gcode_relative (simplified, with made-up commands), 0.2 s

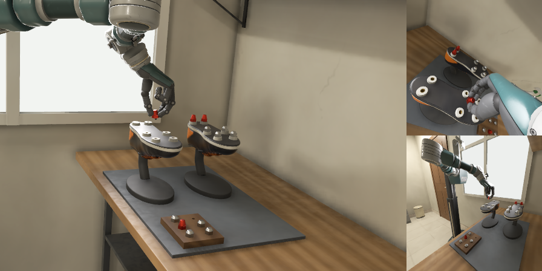R 471 -240 246, 0 0 -100, 92 -40 0, 10, tips 15 33 124, 24 59 125, 7 58 125, -10 43 56, -22 42 51. Base. Camera -385 -1273 533, 69 68 -25, 72 -69 10

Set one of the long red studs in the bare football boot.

G91 G1 X6.8 Y41.4 Z0.9 A-0.1 B-0.4 C20.0 S0.2
